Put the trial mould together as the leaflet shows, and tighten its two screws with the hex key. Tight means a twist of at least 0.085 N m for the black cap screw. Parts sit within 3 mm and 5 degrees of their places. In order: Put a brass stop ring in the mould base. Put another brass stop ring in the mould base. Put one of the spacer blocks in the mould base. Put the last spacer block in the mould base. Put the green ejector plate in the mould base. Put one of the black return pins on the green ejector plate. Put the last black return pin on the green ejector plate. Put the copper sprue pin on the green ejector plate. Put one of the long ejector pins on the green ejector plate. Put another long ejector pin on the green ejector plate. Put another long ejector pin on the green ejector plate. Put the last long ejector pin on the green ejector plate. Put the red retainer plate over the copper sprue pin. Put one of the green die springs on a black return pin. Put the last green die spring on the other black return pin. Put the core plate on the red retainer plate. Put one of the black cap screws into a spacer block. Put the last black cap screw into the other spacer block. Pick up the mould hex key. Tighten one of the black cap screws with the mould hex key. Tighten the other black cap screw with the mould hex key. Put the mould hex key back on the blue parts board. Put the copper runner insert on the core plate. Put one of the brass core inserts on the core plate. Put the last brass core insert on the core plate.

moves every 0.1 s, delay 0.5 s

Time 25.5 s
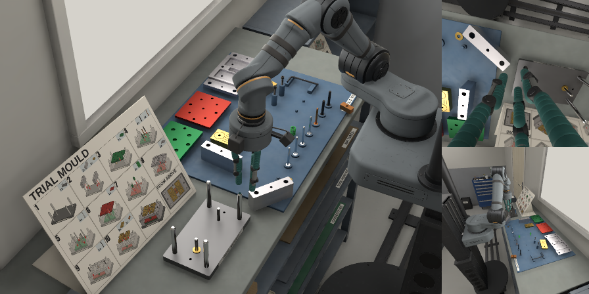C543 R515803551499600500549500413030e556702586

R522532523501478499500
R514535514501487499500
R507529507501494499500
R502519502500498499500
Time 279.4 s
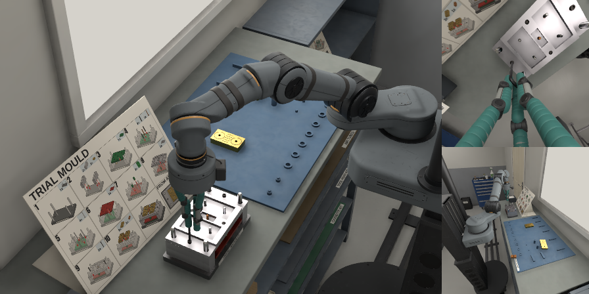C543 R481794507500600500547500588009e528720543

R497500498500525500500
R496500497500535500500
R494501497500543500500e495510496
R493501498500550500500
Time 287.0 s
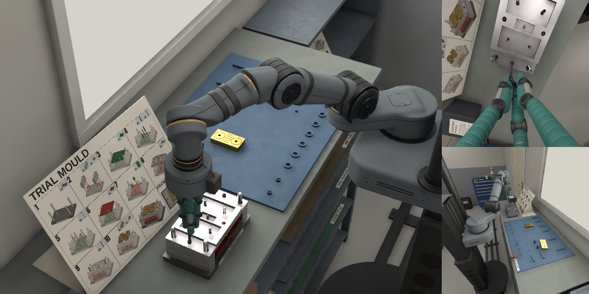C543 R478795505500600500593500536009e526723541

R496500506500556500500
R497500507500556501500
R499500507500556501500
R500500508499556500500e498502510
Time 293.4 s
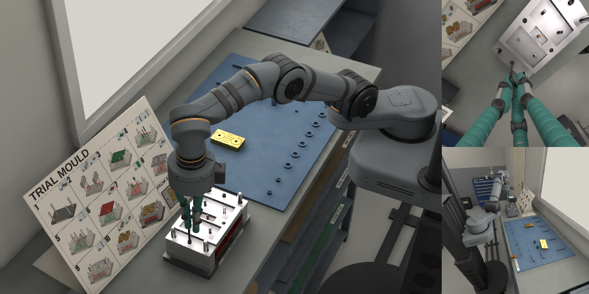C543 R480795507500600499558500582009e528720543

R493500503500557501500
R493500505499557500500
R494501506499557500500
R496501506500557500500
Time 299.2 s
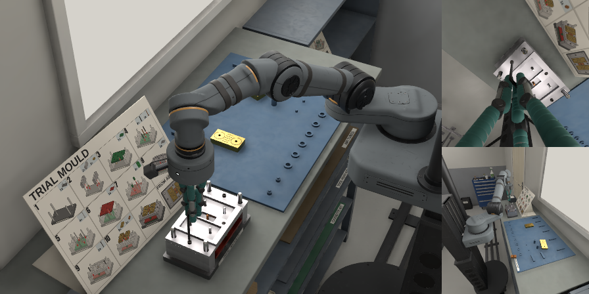C543 R480793513501600500414501551009e526723549

R518498552500480499500
R518503552500478499500
R518504552501478499500
R518505553501479499500
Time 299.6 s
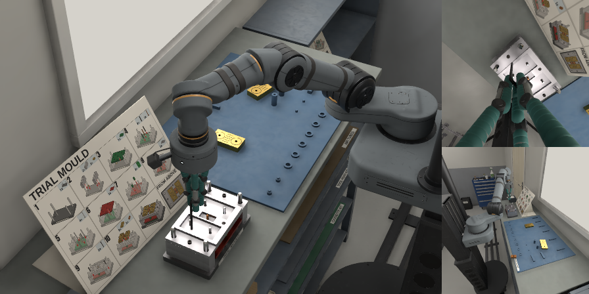C543 R482787518500600500410500543009e528719553

R518505552500479499500
R518504552500478499500
R518504552501478499500
R518504552501479499500
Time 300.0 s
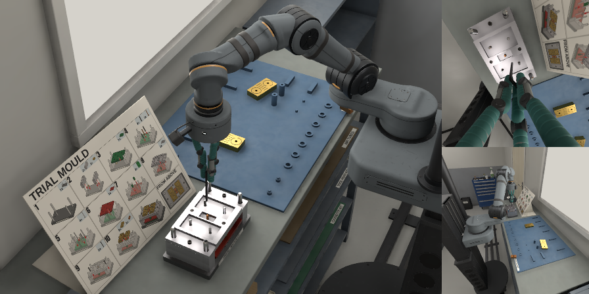C543 R491787544500600500400500508009e540707577

R518505552501479500500
R518505552500479500500e524495532
R518504552500478499500
R518504553501478499500
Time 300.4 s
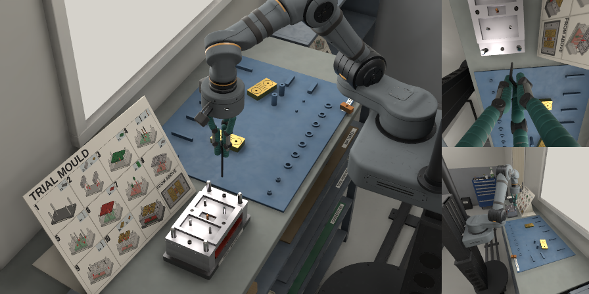C543 R498789565500600499402500479009e548702590

R517505552501479499500
R517505552501479499500
R518504552501478500500
R518505552500478500500
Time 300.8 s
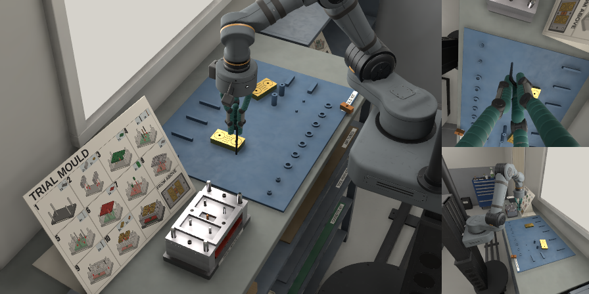C543 R506791588500600500414500448009e559698604

R518505552500478499500
R517505553501479499500
R517505553501479500500
R518505552501478500500
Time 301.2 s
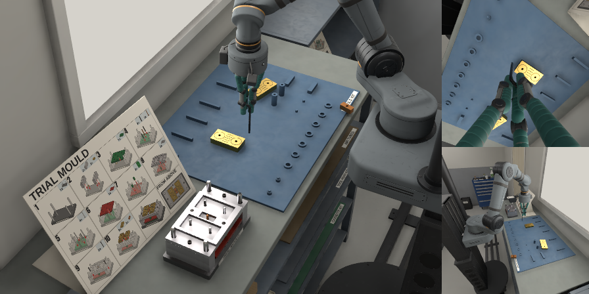C543 R514793611500600500436500423009e567696616

R518505551501478500500
R516507548501480500500
R514509542501482500500
R510510530501487500500
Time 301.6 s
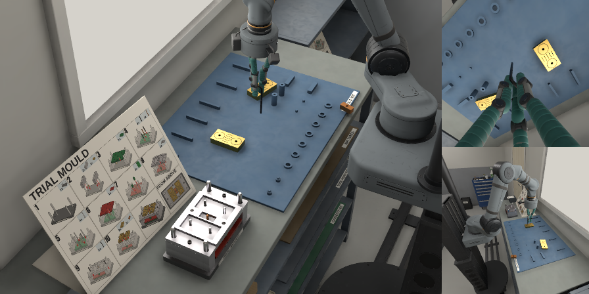C543 R522795634500600500464500407009e574695625

R506510517501493499500
R502506507
R500502502501499500500
hold
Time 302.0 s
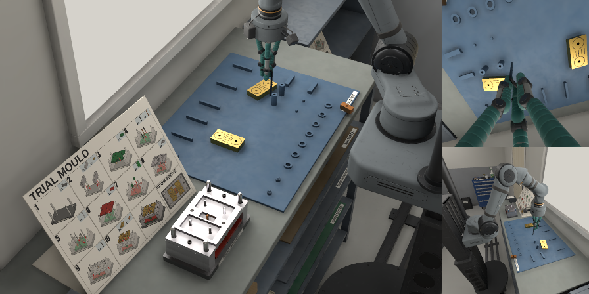C543 R530798656500600499495499400009e579697635

hold
R500500498
R501501496
R501502496
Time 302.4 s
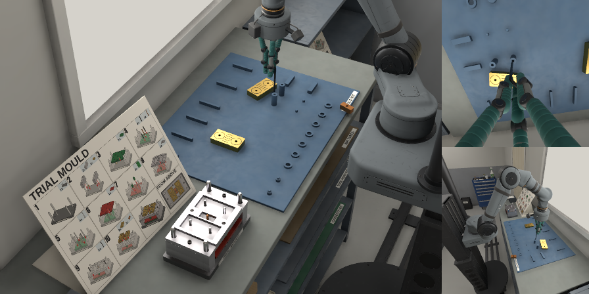C543 R532802663500600500505500400009e578699640

R501504498
R500506500
R500506500
R500505500
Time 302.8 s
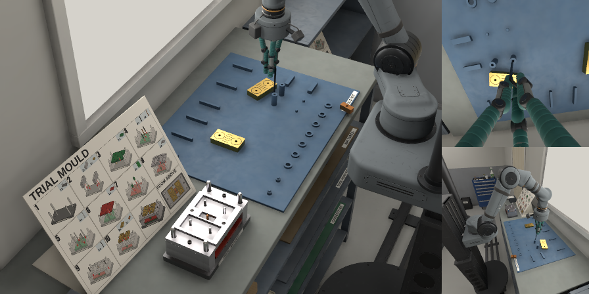C543 R533802662500600500505500400009e579698639

R500503500
hold
hold
R500505500
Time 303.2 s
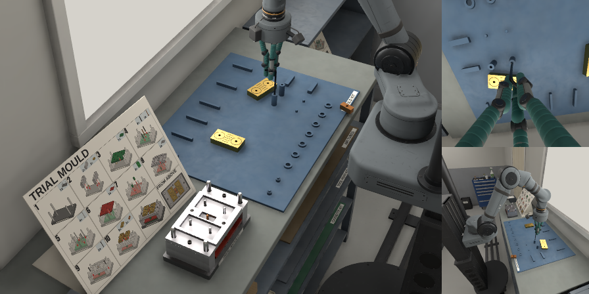C543 R533804662500600500506500400009e578699639

R500511500
R500515500e497509504
R500516500
R500513500
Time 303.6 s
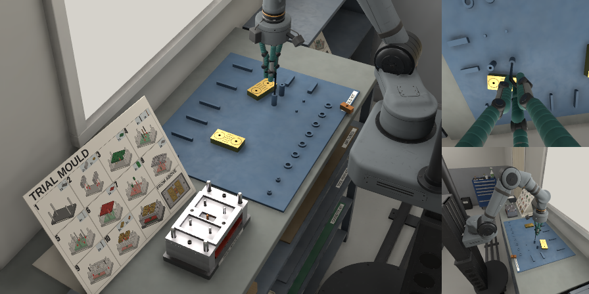C543 R533805661500600500505500400009e578699640

R500509500499500500519
hold
hold
hold
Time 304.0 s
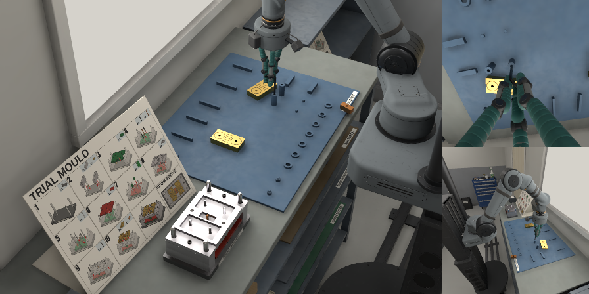C543 R533810662501600500505500400009e577701641

hold
hold
hold
hold
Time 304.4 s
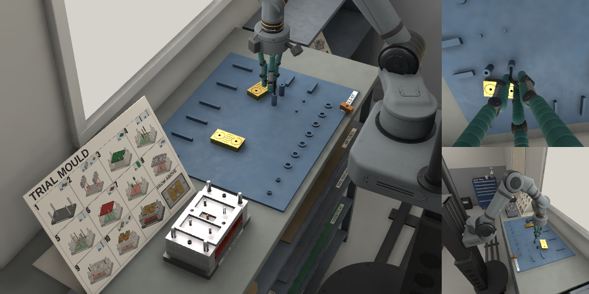C543 R533813662501600500505500400021e575703642

R500492500
R500483499501501500500
R500477497504502500500
R501476494508504498500
R500484488515508495500
R498495482523512493500
